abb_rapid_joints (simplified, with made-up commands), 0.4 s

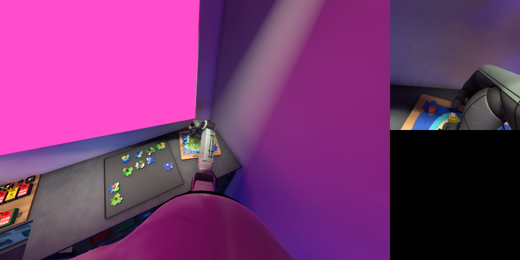R joints -1 28 69 28 -63 -8, 749 141 66, -6 39 -92, 98 19 1, 16, tips 20 31 149, 20 81 150, 9 50 86, -14 48 78. Torso joints 712. Base. Head 9 50. Camera 107 11 868, 64 10 -76, 15 -99 0
MoveAbsJ [-1.0,27.8,68.9,28.0,-62.6,-7.5], v10, fine, tool0;
g_MoveTo 16.0;
Set_thumb [19.6,30.8,148.6];
Set_index [20.2,81.5,150.3];
Set_middle [8.5,50.2,85.9];
Set_ring [-13.7,48.4,78.5];
Set_torso [712.0];
Set_base [0.0,0.0,0.0];
Set_head [8.6,49.7];

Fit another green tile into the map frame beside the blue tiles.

MoveAbsJ [-4.9,15.1,90.8,21.7,-69.2,0.1], v300, fine, tool0;
g_MoveTo 15.7;
Set_thumb [19.4,30.3,148.6];
Set_index [20.1,80.8,150.3];
Set_middle [7.5,51.2,88.6];
Set_ring [-13.7,48.5,79.7];
Set_base [-0.1,0.0,0.0];
